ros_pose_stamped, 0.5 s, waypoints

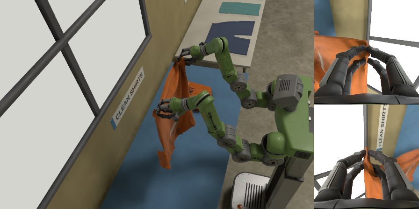R 651 -107 1692, 87 0 -50, -50 0 -87, 0, tips 19 -7 147, 18 9 148, -18 8 148, -18 -7 148. L 654 285 1692, 87 1 -50, 50 0 87, 0, tips 17 6 147, 18 -10 147, -18 -8 147, -18 8 148. Base. Camera 281 1030 2710, 30 -58 -76, -94 -31 -13
right_pose: {position: {x: 0.6511, y: -0.1066, z: 1.6922}, orientation: {x: -0.612, y: 0.613, z: -0.355, w: 0.352}}
right_gripper: {position: 0.0000}
right_thumb: {thumb_x: 0.0191, thumb_y: -0.0067, thumb_z: 0.1474}
right_index: {index_x: 0.0184, index_y: 0.0090, index_z: 0.1476}
right_middle: {middle_x: -0.0184, middle_y: 0.0076, middle_z: 0.1476}
right_ring: {ring_x: -0.0184, ring_y: -0.0073, ring_z: 0.1475}
left_pose: {position: {x: 0.6536, y: 0.2851, z: 1.6919}, orientation: {x: 0.611, y: 0.614, z: 0.355, w: 0.352}}
left_gripper: {position: 0.0000}
left_thumb: {thumb_x: 0.0174, thumb_y: 0.0058, thumb_z: 0.1472}
left_index: {index_x: 0.0184, index_y: -0.0095, index_z: 0.1475}
left_middle: {middle_x: -0.0184, middle_y: -0.0079, middle_z: 0.1472}
left_ring: {ring_x: -0.0184, ring_y: 0.0081, ring_z: 0.1483}
base: {forward: 0.0000, left: 0.0000, turn_left: 0.000}

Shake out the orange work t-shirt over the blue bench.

right_pose: {position: {x: 0.6698, y: -0.1058, z: 1.6008}, orientation: {x: -0.611, y: 0.613, z: -0.355, w: 0.353}}
right_thumb: {thumb_x: 0.0183, thumb_y: 0.0292, thumb_z: 0.1214}
right_index: {index_x: 0.0184, index_y: -0.0399, index_z: 0.1077}
right_middle: {middle_x: -0.0184, middle_y: -0.0401, middle_z: 0.1070}
right_ring: {ring_x: -0.0184, ring_y: 0.0401, ring_z: 0.1070}
left_pose: {position: {x: 0.6723, y: 0.2866, z: 1.5999}, orientation: {x: 0.610, y: 0.614, z: 0.355, w: 0.353}}
left_thumb: {thumb_x: 0.0183, thumb_y: -0.0296, thumb_z: 0.1215}
left_index: {index_x: 0.0184, index_y: 0.0398, index_z: 0.1069}
left_middle: {middle_x: -0.0184, middle_y: 0.0401, middle_z: 0.1072}
left_ring: {ring_x: -0.0184, ring_y: -0.0420, ring_z: 0.1055}
base: {forward: 0.0005, left: 0.0000, turn_left: 0.000}
